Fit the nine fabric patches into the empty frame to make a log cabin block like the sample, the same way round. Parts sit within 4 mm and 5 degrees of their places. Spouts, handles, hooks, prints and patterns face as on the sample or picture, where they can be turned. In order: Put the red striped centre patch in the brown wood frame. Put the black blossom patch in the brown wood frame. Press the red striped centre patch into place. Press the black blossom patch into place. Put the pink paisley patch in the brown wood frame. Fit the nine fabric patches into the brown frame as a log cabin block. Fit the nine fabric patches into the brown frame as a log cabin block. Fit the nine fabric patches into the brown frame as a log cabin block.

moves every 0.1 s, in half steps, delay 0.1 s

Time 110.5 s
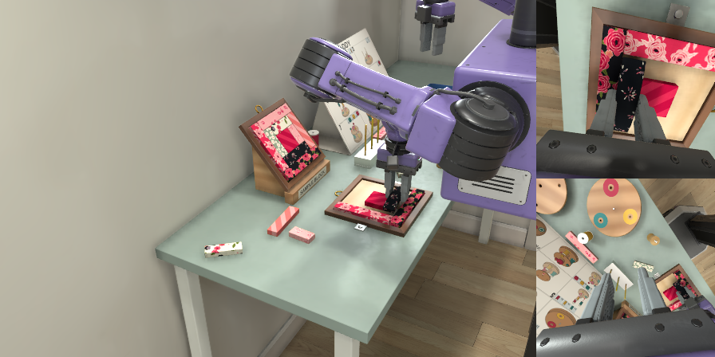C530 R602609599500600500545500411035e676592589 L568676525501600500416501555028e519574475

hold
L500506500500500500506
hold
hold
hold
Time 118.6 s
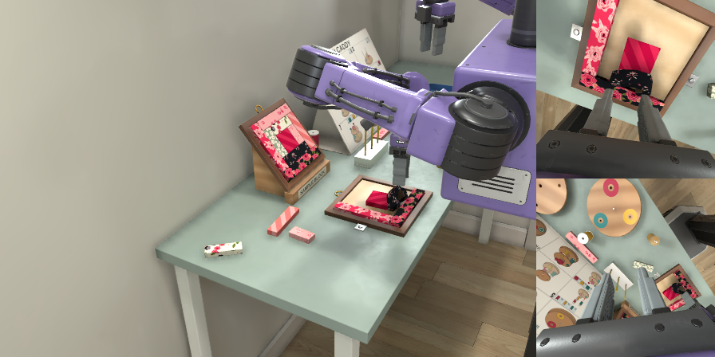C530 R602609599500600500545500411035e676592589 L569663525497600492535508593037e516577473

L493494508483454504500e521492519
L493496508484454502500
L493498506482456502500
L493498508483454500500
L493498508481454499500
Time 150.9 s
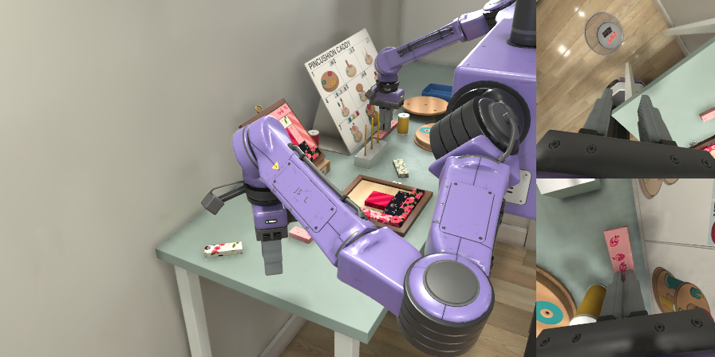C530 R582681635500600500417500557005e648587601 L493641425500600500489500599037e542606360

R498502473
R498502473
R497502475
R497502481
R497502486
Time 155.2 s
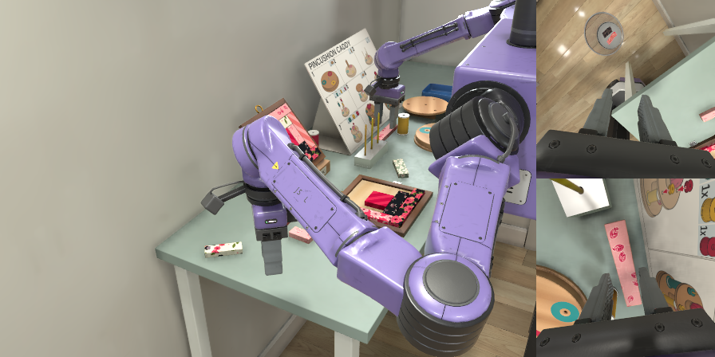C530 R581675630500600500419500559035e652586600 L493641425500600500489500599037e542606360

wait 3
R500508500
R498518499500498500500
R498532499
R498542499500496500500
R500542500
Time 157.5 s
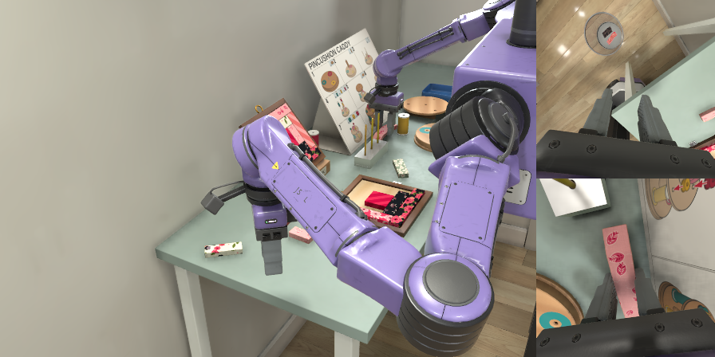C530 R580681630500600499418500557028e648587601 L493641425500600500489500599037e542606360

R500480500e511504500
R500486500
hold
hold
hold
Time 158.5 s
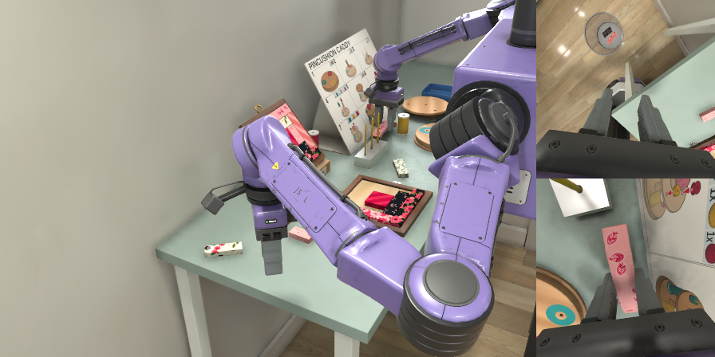C530 R580677630500600500417500556028e650587600 L493641425500600500489500599037e542606360

R503486499500490500500
R503484499500486500500
R503478499500484500500
R503474499500480500500
R505470498500476500500
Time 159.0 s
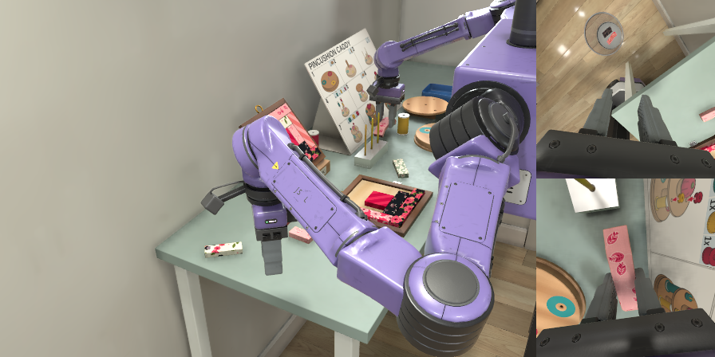C530 R581674630500600500413500549028e652586600 L493641425500600500489500599037e542606360

R506466496500474500500
R506460491500468500500
R503454486500464500500
R505450481501460498500
R504446474501458498500
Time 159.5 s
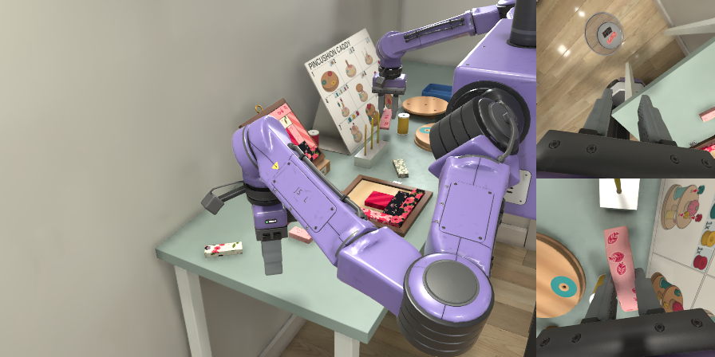C530 R582666628500600500404499530028e656586599 L493641425500600500489500599037e542606360

R504444469501456498500
R501442466498454499500
R499442463498454499500
R498442461498452499500
R497444458500450500500
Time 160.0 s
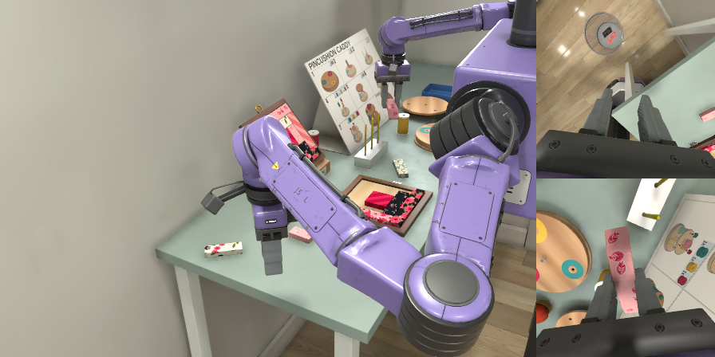C530 R582655622500600500400500498028e661586597 L493641425500600500489500599037e542606360

R494444455500450500500
R491446451498448499500
R489448451499448497500
R486450449499448497500
R484456448500448500500
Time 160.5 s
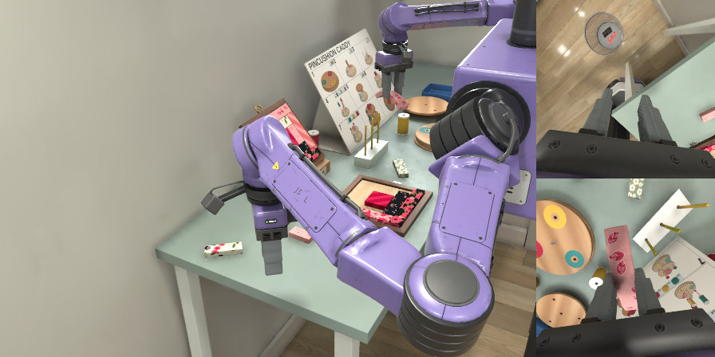C530 R581643612500600500407500463028e663585596 L493641425500600500489500599037e542606360

R482462448500450500500
R479470449500452500500
R478478451498456499500
R480482453498458499500
R480488458498464499500
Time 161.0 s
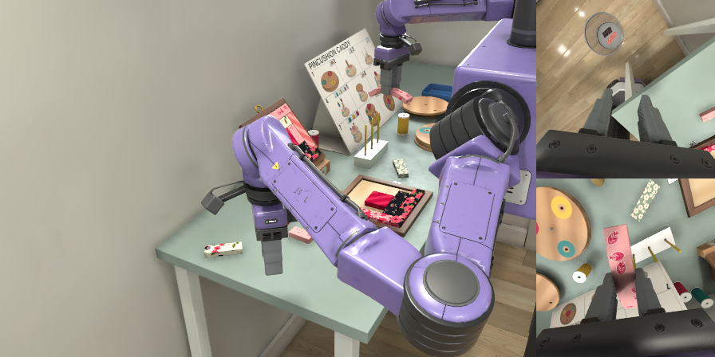C530 R577637602500600500425500433028e661583597 L493641425500600500489500599037e542606360

R481492460500468500500
R483496466500472500500
R486496471500476500500
R489498479500480500500
R492500482500484500500
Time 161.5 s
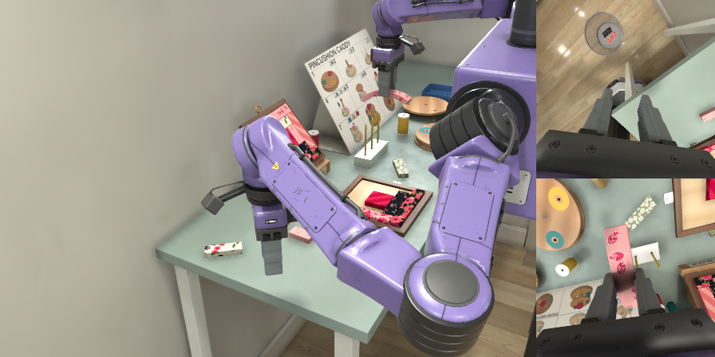C530 R573635595500600500441501419028e657580598 L493641425500600500489500599037e542606360

R494500487
R497500492500494500500
hold
R499500497
hold
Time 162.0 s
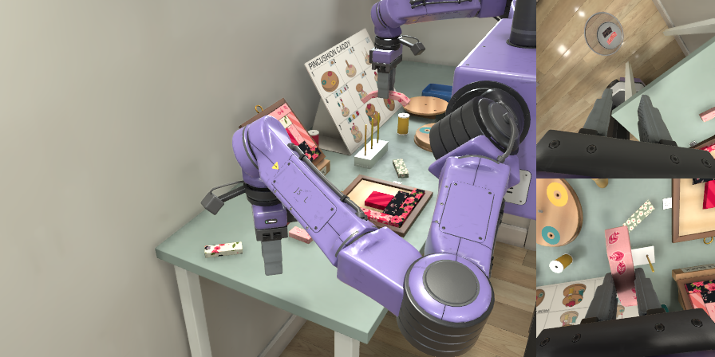C530 R572635593500600501447501416028e655580598 L493641425500600500489500599037e542606360

hold
hold
R500500500500498500500
R499500497
R496500494500494500500
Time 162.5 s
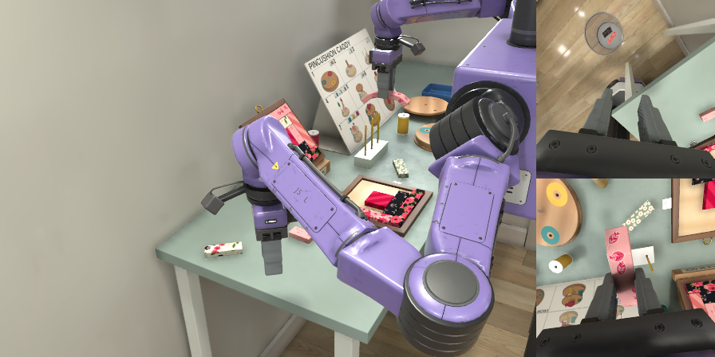C530 R572635592500600501447501415028e655580598 L493641425500600500489500599037e542606360

R495500491500492500500
R492500486500488500500e490502503
R490500481500486500500
R488502476500482500500
R485504473500478500500
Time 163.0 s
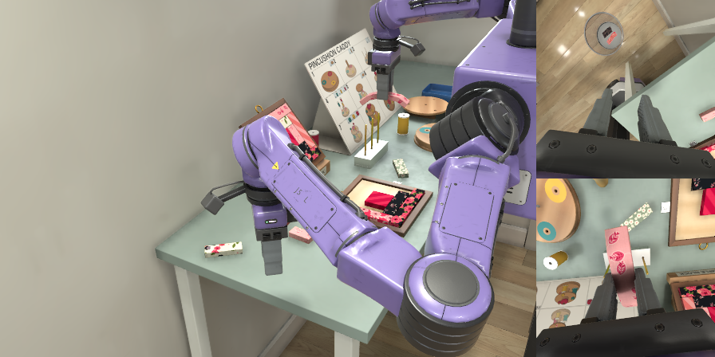C530 R571635590501600501453501412028e654579599 L493641425500600500489500599037e542606360

R483506467500472500500
R480508462498470499500
R479510460498466499500
R477514454499464502500
R476520452499458502500
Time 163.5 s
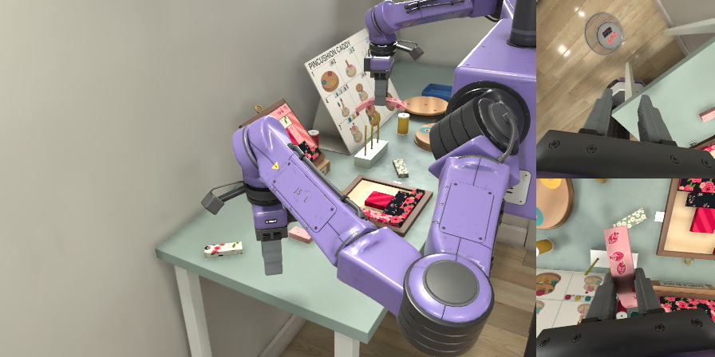C530 R567637583501600500472500404028e649578600 L493641425500600500489500599037e542606360

R473524449500456500500
R471530448500454500500
R469534447500452500500e448504506
R472540446500452500500
R472542446500452500500
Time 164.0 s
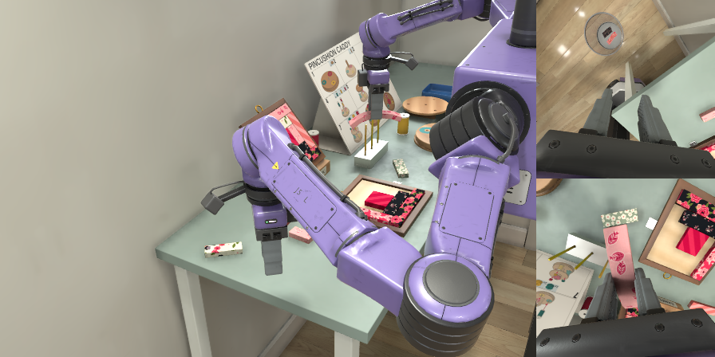C530 R561642572501600501503501400028e640576601 L493641425500600500489500599037e542606360

R474546447499452502500
R473546449497452501500
R472548450497452501500
R472550450500452500500
R474550451500452500500e444526495
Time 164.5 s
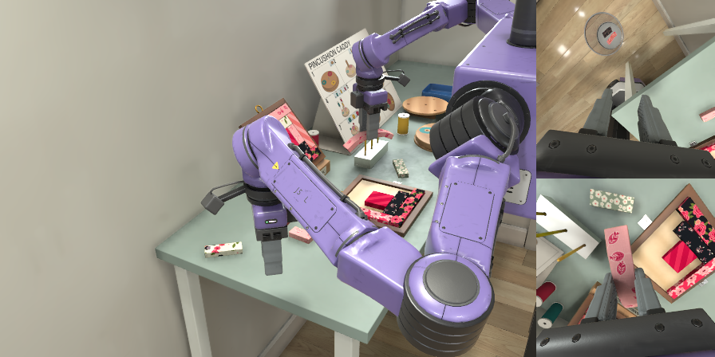C530 R555652562500600500537500407028e628578601 L493641425500600500489500599037e542606360

R474550451500454500500
R475548454499456502500
R476546456499458502500
R479542460499460502500
R482538463500464500500
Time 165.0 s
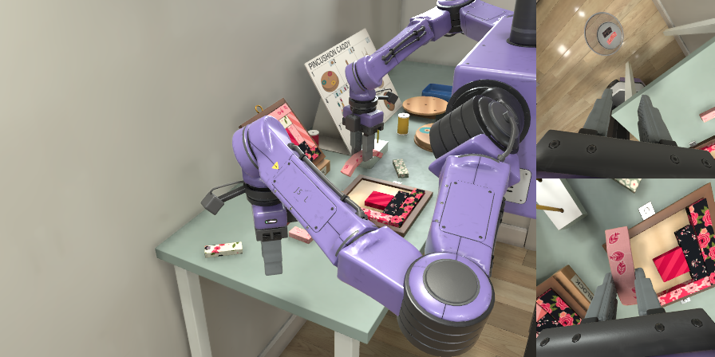C530 R550662552500600500564500423028e617583599 L493641425500600500489500599037e542606360

R485532468500468500500
R485530473500472500500
R488524476500476500500e474522490
R489522479500480500500
R491516484499484502500
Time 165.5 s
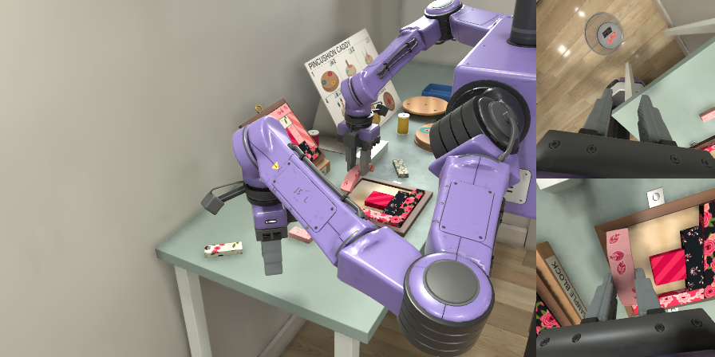C530 R547668546501600501579500439028e609587597 L493641425500600500489500599037e542606360

R494514487499488502500
R497510492500492500500
R498506495500494500500
hold
hold
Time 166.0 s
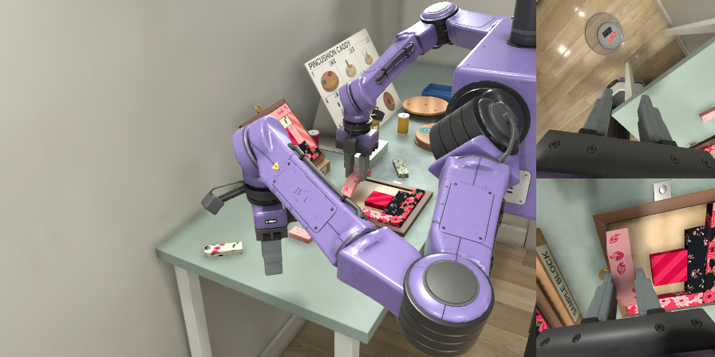C530 R546671544500600500583500445028e606589596 L493641425500600500489500599037e542606360

hold
R500506500
R500514500
R500526500
R500534500
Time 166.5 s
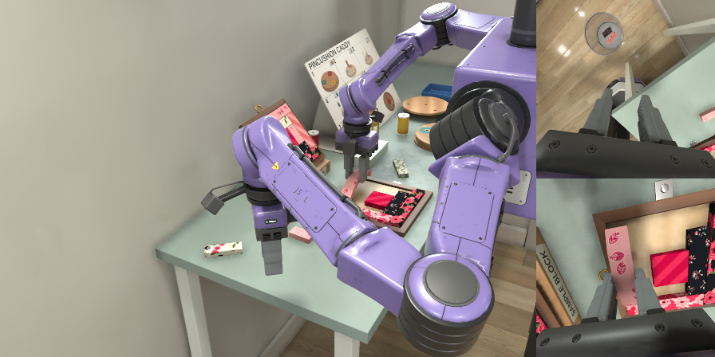C530 R546672544500600500584500445028e606590596 L493641425500600500489500599037e542606360

R500540500
R500542500
R499536502e499526497
R499528502e501522498
Re501516498
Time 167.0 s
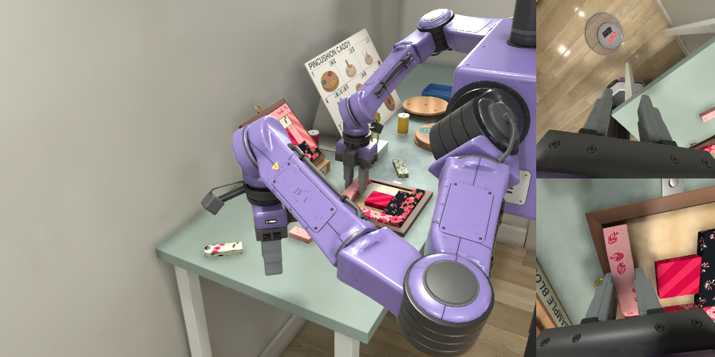C530 R545680544500600500584500445028e604594595 L493641425500600500489500599037e542606360

R500506500
hold
hold
R500500500500500500506
hold
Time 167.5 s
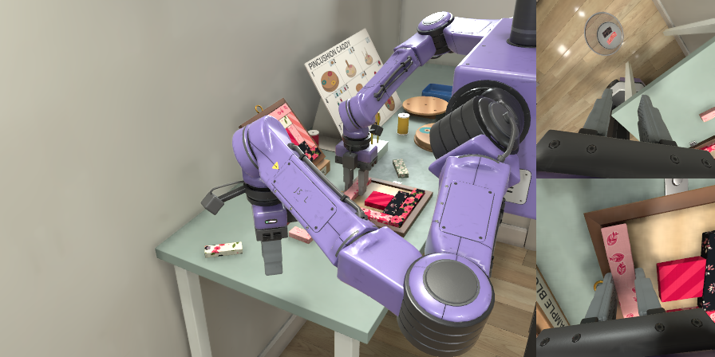C530 R545681544500600500584500445028e605596595 L493641425500600500489500599037e542606360

hold
hold
hold
hold
R501496498497500501500
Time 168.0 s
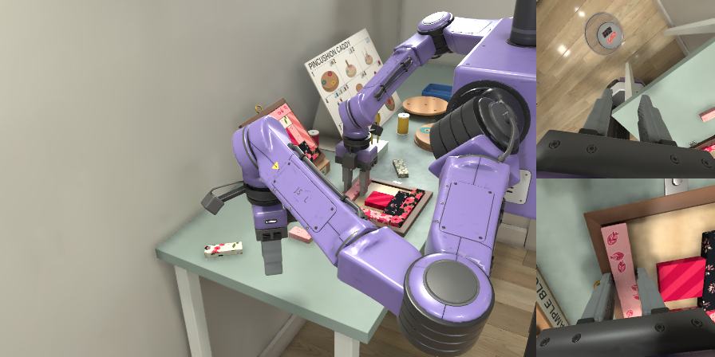C530 R545681544500600500584500445034e605596595 L493641425500600500489500599037e542606360

R501490498
R503482499
R502482501
hold
R500494500
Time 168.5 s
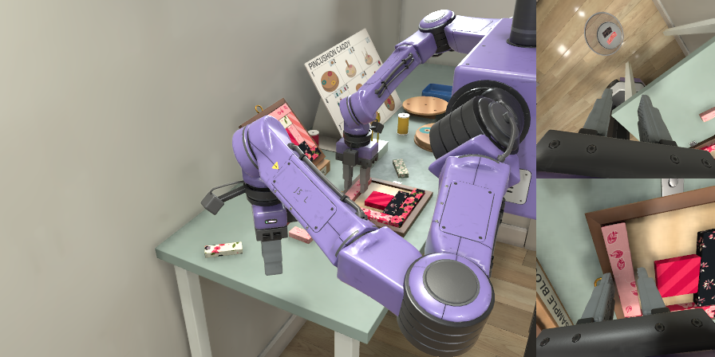C530 R546679544500600499584500445034e606594595 L493641425500600500489500599037e542606360

hold
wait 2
R500496500
R500492500
R500486500
R496480499
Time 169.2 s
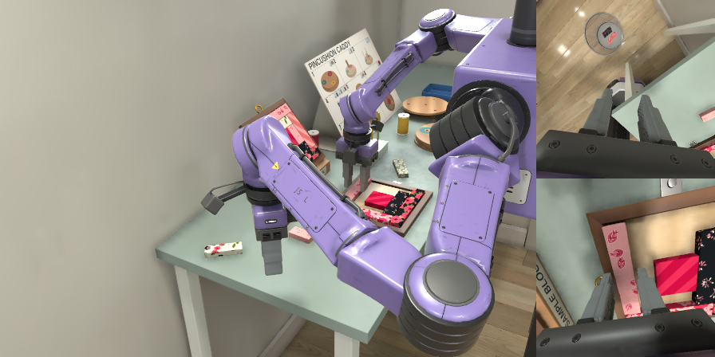C530 R546678544500600499584500445034e606594595 L493641425500600500489500599037e542606360

R479474488
R453472473
R422478457502498501500e427494461
R399486441501496498503e407504442
R384492433e396512425
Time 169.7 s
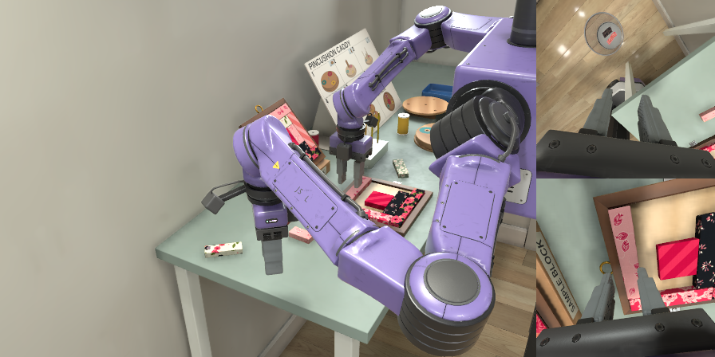C530 R540673541500600500584500445034e600591593 L493641425500600500489500599037e542606360

R381496430500496500500e398514415
R380498429e404516406
R381500430501496503500e411518398
R381504432501496503500e420524391
R388508435e429528386
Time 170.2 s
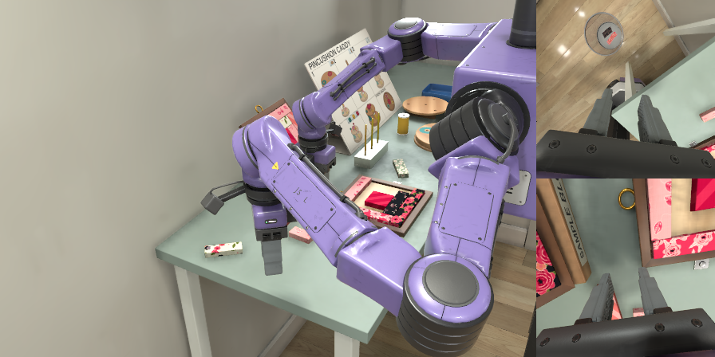C530 R516672527501600500585499448037e580594576 L493641425500600500489500599037e542606360

R411516448499496502500e448530402
R437518463
R465516480
hold
hold
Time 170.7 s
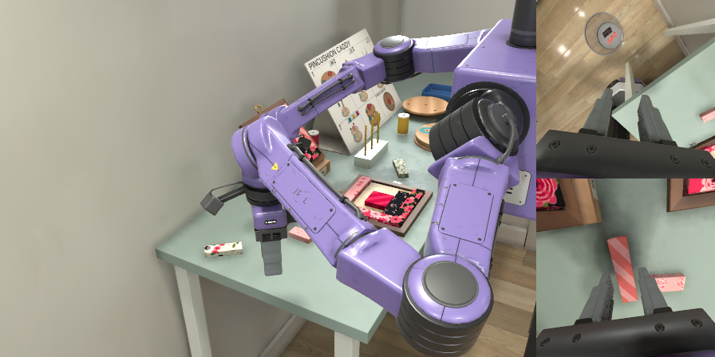C530 R498675517501600500586499450037e569599557 L493641425500600500489500599037e542606360

hold
hold
R500508500
R500518500
R502532501
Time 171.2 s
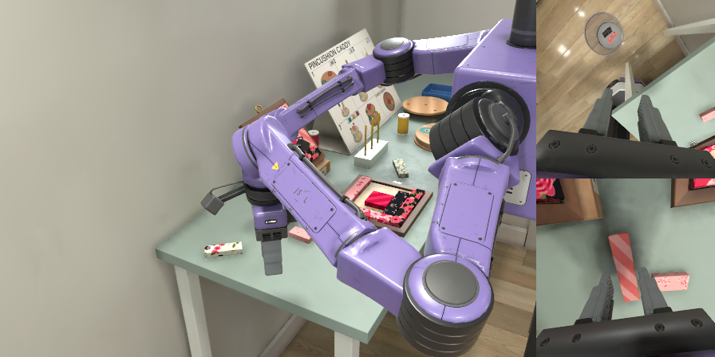C530 R498676517500600500586500450037e569599556 L493641425500600500489500599037e542606360

R502540501
R502540501
R500534500
hold
R500510500
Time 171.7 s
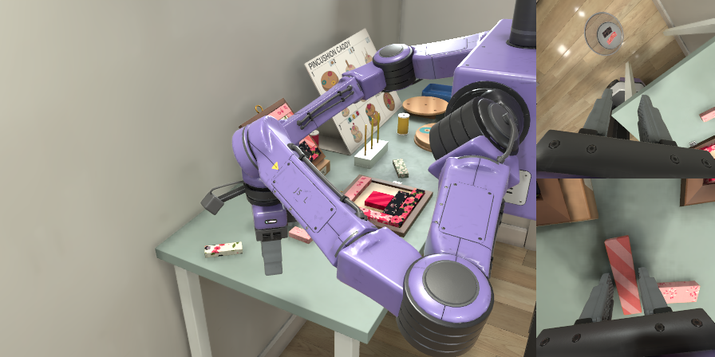C530 R498683517500600500586500450037e569603554 L493641425500600500489500599037e542606360

hold
hold
hold
R500500500500500500491
hold
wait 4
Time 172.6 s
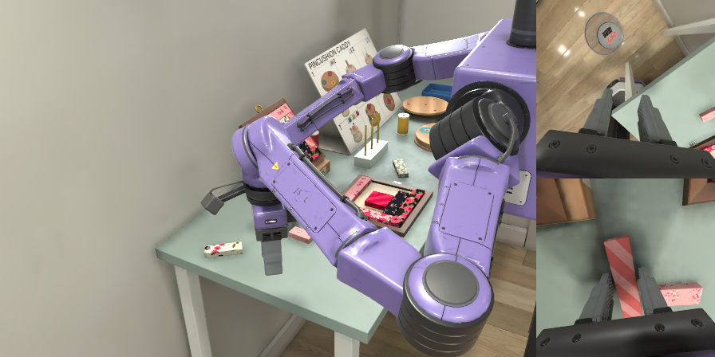C530 R498684517500600500586500450032e569603554 L493641425500600500489500599037e542606360

hold
hold
R502498501
R502492501
R502488501
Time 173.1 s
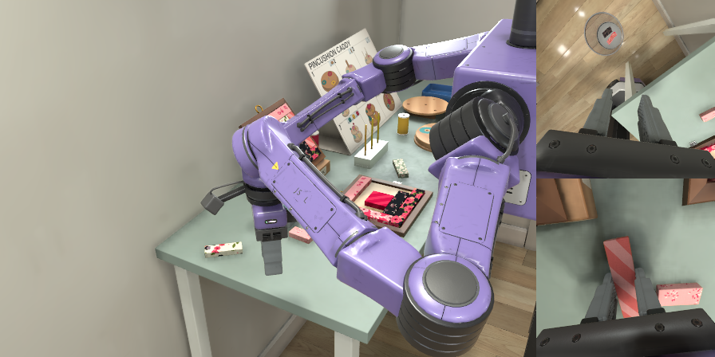C530 R498684517500600500586500450028e569603554 L493641425500600500489500599037e542606360

R501482498e500496504
R501478498e502494507
R500474500e500492506
R500474500
R500474500
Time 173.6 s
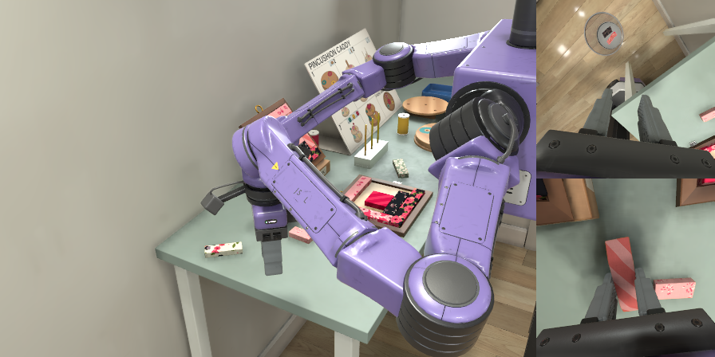C530 R498680517500600500586500450028e569602555 L493641425500600500489500599037e542606360

R500480500
hold
hold
hold
hold
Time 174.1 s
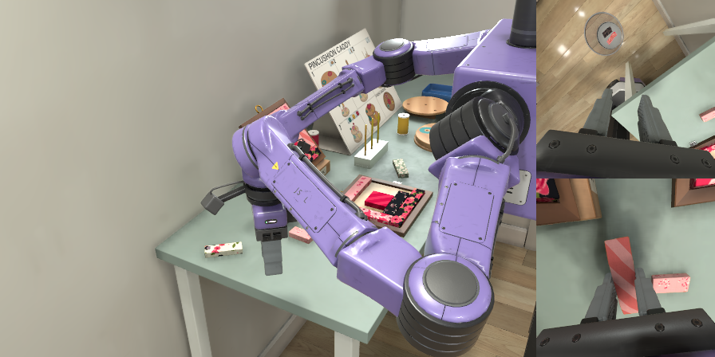C530 R498677517500600500586500450028e569600556 L493641425500600500489500599037e542606360

R502496501500498500500
R504494501500496500500
R506488502500494500500
R511482500500492500500
R517474500500488500500
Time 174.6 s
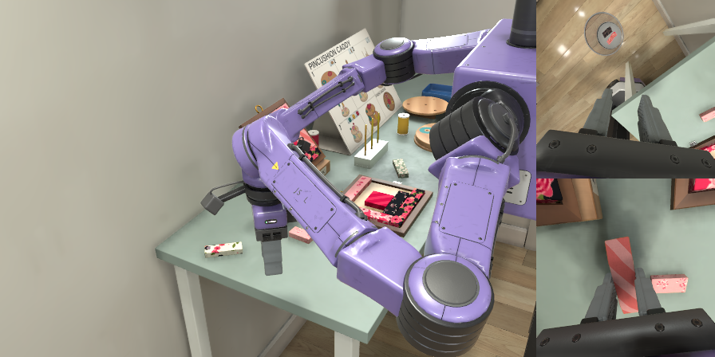C530 R498676517500600500588500452028e569599557 L493641425500600500489500599037e542606360

R526468499500484500500
R535466503500480500500
R545466505500476500500e519480544
R556474511500470500500e525490551
R564480517501464498500
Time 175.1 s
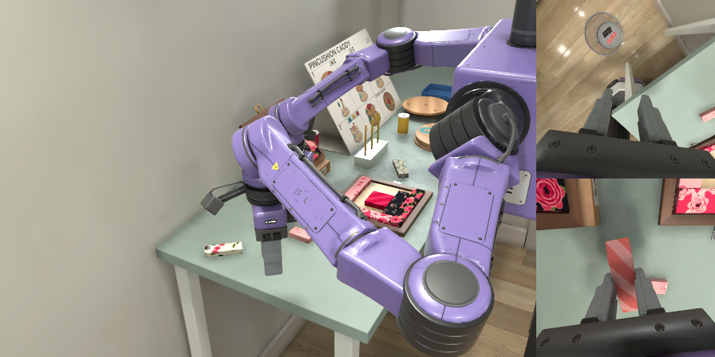C530 R505669517500600500593501463028e571595563 L493641425500600500489500599037e542606360

R570486525501458498500
R574492529501456498500
R580496536500452500500e552500565
R583500539500450500500e558506566
R585500542499448497500e564506566
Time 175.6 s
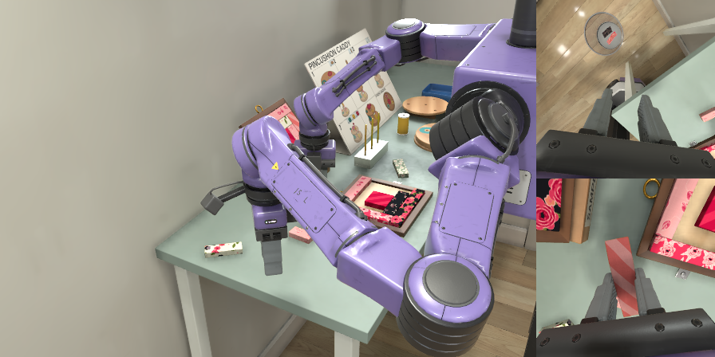C530 R519667522499600501600501493028e579593575 L493641425500600500489500599037e542606360

R586502542501448498500e565506560
R588502543501448498500
R588504543501448498500
R588504545501448498500
R588504545501446498500e581510547
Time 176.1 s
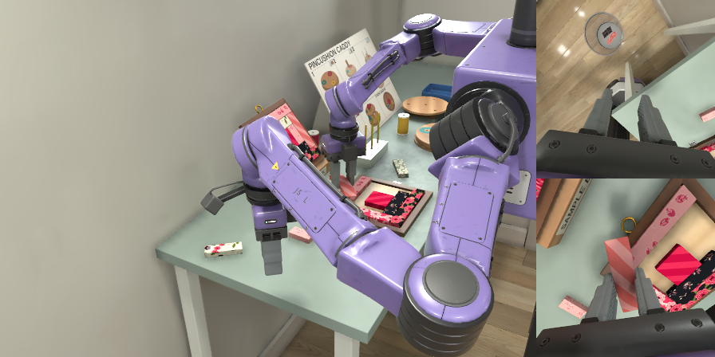C530 R537667531499600500596500529028e593594588 L493641425500600500489500599037e542606360

R586504544501446498500
R585504542499448497500
R581506540501450498500
R576506536501452498500
R569510533500456500500
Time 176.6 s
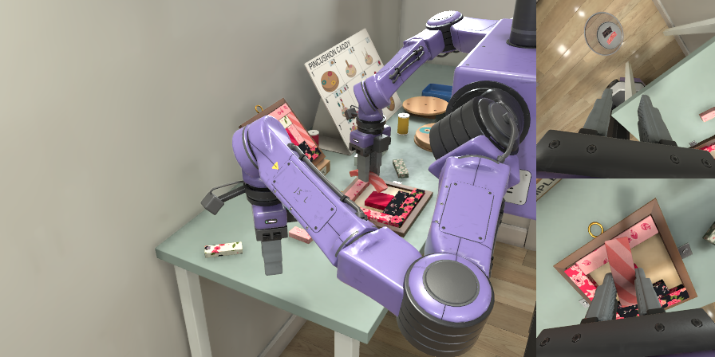C530 R554668540500600500579500562028e611595597 L493641425500600500489500599037e542606360

R559512530500462500500e571512515
R550516526500468500500
R541516521501472498500
R533516515501478498500
R525516512501482498500
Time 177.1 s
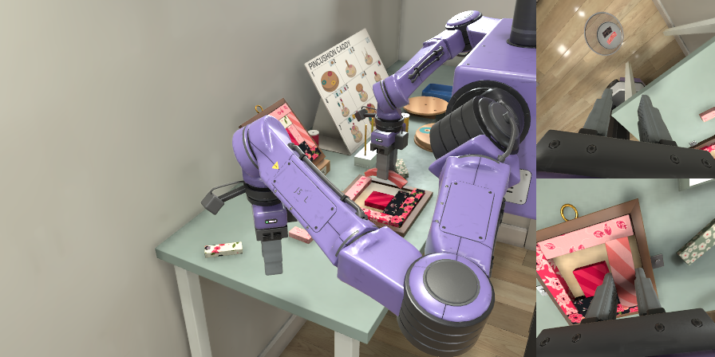C530 R565671545500600500560500580028e625597600 L493641425500600500489500599037e542606360

R516512508
R510508506500492500500
hold
hold
hold
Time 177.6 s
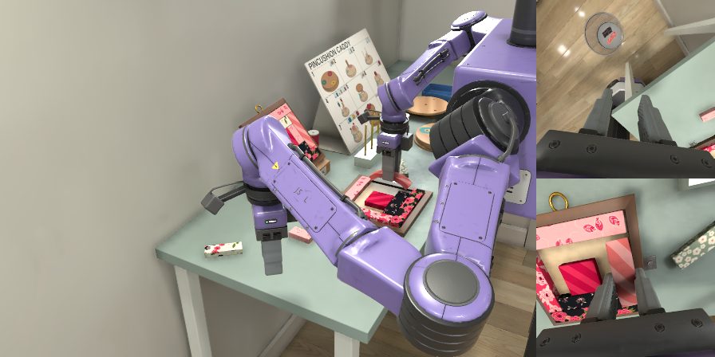C530 R568673547500600501554500584028e629598601 L493641425500600500489500599037e542606360

hold
R500508500
R501518498
R503530499
R503538499498502499500
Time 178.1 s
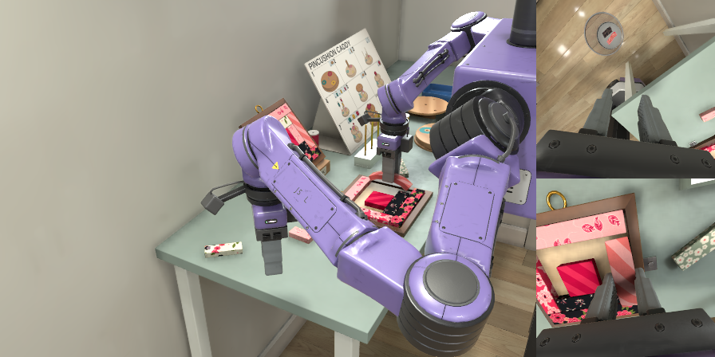C530 R568675547500600501554500584028e629598601 L493641425500600500489500599037e542606360

R501538498
R500532500
R501520498
R500510500500500500506
hold
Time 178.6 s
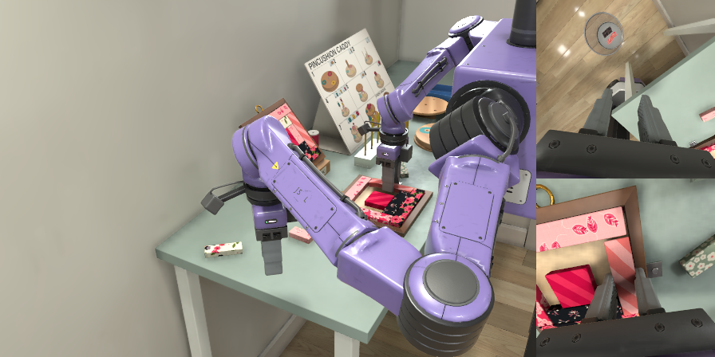C530 R568681546500600500555500583028e628601600 L493641425500600500489500599037e542606360

hold
hold
hold
hold
hold
